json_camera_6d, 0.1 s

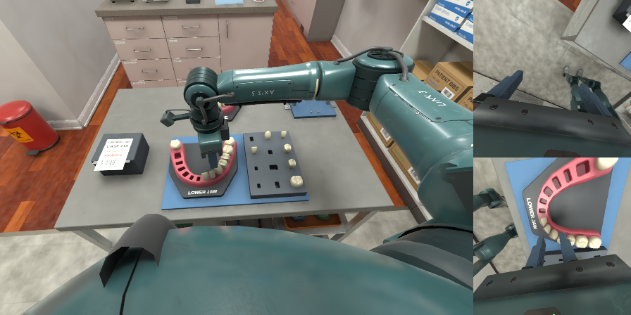R -63 2 558, 0 62 79, -18 -77 61, 29. L -530 86 257, 0 62 79, 94 -27 21, 110. Base. Head -20 52. Camera 1408, 0 -62 -78
{"right": {"position": [-0.063, 0.002, 0.558], "rotation": [-0.983, 0.144, -0.110, -0.181, -0.772, 0.609], "gripper": 0.029}, "left": {"position": [-0.530, 0.086, 0.257], "rotation": [-0.339, -0.739, 0.582, 0.941, -0.266, 0.210], "gripper": 0.110}, "base": [0.000, 0.000, 0.000], "head": [-0.344, 0.903]}

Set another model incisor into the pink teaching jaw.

{"right": {"position": [-0.022, -0.022, 0.575], "rotation": [-0.989, 0.115, -0.090, -0.146, -0.771, 0.619], "gripper": 0.029}, "left": {"position": [-0.530, 0.085, 0.257], "rotation": [-0.339, -0.739, 0.582, 0.941, -0.266, 0.211], "gripper": 0.110}, "base": [0.000, 0.000, 0.000], "head": [-0.343, 0.903]}
